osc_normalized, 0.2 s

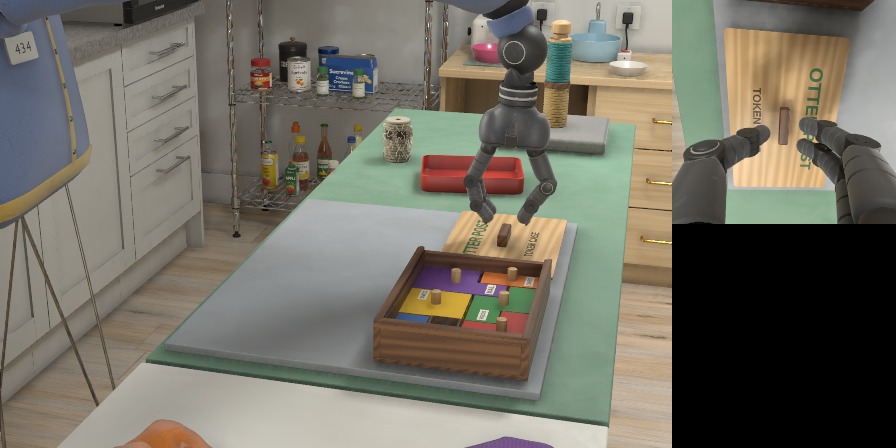R 879 146 80, -4 1 -100, -99 11 4, 36, tips 0 -30 177, 15 29 178, -15 28 178. Camera 889 -1516 643, -16 93 -34, 98 17 0

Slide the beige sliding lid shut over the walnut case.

[0.002, 0.046, -0.100, 0.000, 0.000, 0.000, 0.67, 0.000, 0.030, 0.001, 0.000, -0.036, 0.000, 0.000, -0.033, -0.001]
